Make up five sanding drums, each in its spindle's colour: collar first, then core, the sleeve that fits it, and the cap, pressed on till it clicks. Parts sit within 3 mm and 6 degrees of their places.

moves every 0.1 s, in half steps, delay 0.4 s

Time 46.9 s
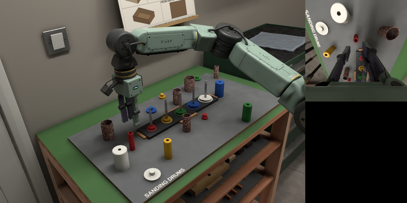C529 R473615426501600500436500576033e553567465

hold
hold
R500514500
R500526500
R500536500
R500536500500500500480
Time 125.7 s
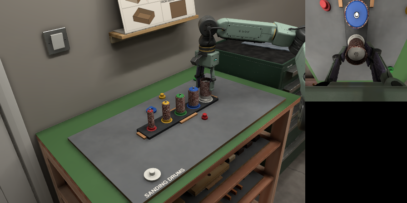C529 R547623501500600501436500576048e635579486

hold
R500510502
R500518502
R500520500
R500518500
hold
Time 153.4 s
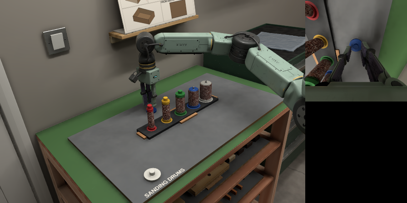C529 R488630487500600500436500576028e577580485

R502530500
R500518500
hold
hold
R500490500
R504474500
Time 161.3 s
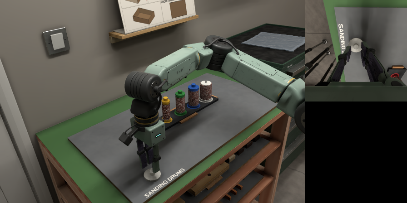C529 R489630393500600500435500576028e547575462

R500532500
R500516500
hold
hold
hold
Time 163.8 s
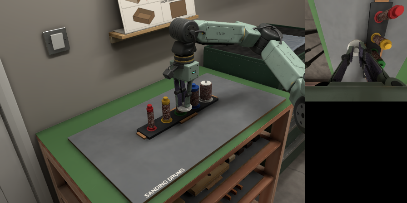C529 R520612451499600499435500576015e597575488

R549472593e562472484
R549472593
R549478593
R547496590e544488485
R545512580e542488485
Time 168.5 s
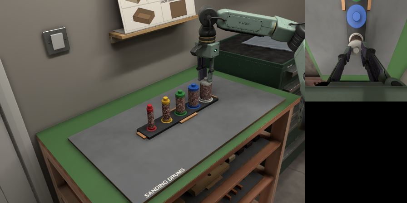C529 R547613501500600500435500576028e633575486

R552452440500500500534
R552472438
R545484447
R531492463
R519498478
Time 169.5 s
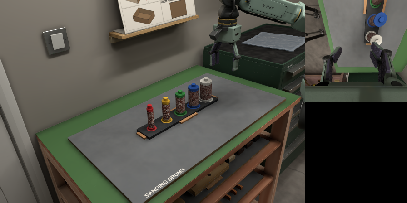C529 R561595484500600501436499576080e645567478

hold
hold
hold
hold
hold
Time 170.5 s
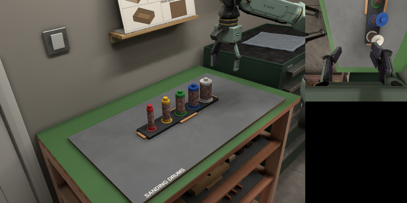C529 R562595484500600500435500576080e645567478

done
